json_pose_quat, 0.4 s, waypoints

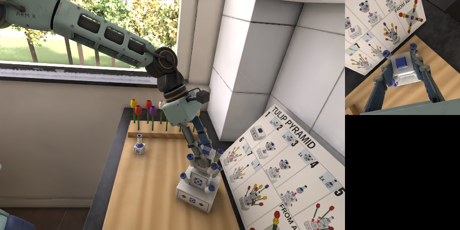R 704 -112 1099, 39 -41 -82, -72 -69 1, 45. Base. Camera 447 -464 1468, 33 80 -51, 94 -34 8
{"arm": {"position": [0.704, -0.112, 1.099], "rotation": [0.120, 0.879, -0.373, 0.273], "gripper": 0.045}, "base": [0.000, 0.000, 0.000]}

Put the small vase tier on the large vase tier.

{"arm": {"position": [0.704, -0.112, 1.091], "rotation": [0.123, 0.875, -0.377, 0.277], "gripper": 0.036}, "base": [-0.001, 0.000, 0.000]}
